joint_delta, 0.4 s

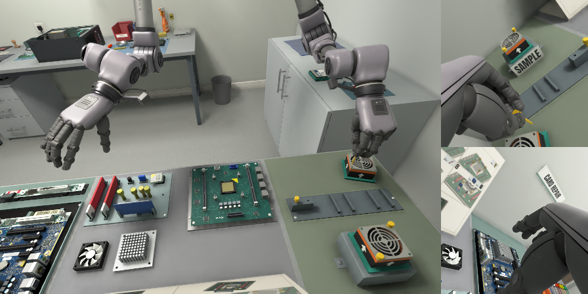R joints 11 3 104 157 57 -165, 608 -247 203, 37 -29 -88, 88 -21 43, 96, tips 15 -12 123, 26 105 124, 5 106 125, -16 106 122, -40 102 103. L joints -2 26 103 20 -61 11, 490 411 114, 5 -1 -100, -100 -8 -5, 2, tips 15 -40 123, 21 -57 124, 5 -57 124, -12 -42 56, -28 -39 51. Torso joints 579. Base. Camera 960 118 536, -75 -11 -65, -8 99 -7

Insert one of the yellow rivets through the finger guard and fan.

R500499500498499500500 L483516489514529501498t501487495i500505499m500506497r500500500l500500500 B500500500
